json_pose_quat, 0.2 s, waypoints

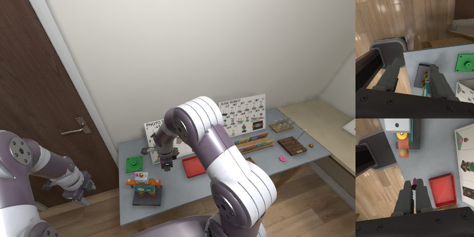R 391 -84 1069, 0 -1 -100, 99 -12 0, 11. L 369 268 1058, -1 -1 -100, 95 -31 0, 55. Base. Head -17 43. Camera 21 -23 1739, 70 -22 -68, -29 -96 0
{"right": {"position": [0.391, -0.084, 1.069], "rotation": [0.003, 0.749, 0.663, -0.003], "gripper": 0.011}, "left": {"position": [0.369, 0.268, 1.058], "rotation": [0.001, 0.810, 0.586, -0.004], "gripper": 0.055}, "base": [0.000, 0.000, 0.000], "head": [-0.299, 0.753]}

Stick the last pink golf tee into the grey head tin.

{"right": {"position": [0.394, -0.032, 1.090], "rotation": [0.000, 0.754, 0.656, -0.004], "gripper": 0.000}, "head": [-0.298, 0.753]}
